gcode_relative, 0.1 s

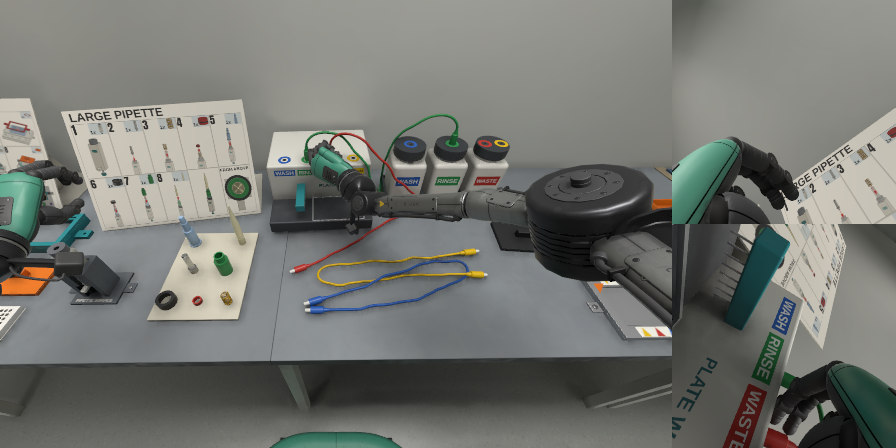R 724 16 170, 99 -10 -9, 12 98 15, 19, tips 15 30 124, 25 65 126, 6 64 125, -10 40 64, -21 39 58. L 474 452 254, 80 17 -57, -56 -11 -82, 23, tips 15 -28 124, 24 -65 125, 7 -66 125, -10 -41 66, -22 -40 59. Base. Head 0 43. Camera 110 0 564, 68 0 -73, 0 -100 0

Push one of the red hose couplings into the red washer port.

T1 G91 G1 X0.0 Y0.0 Z0.0 A0.0 B0.0 C0.0 S25.2
T1 M100 (ring) 0.1 0.2 1.6
T2 G91 G1 X0.0 Y0.0 Z0.0 A0.0 B0.0 C0.0 S23.0
M100 (base) 0.1 0.1 0.0
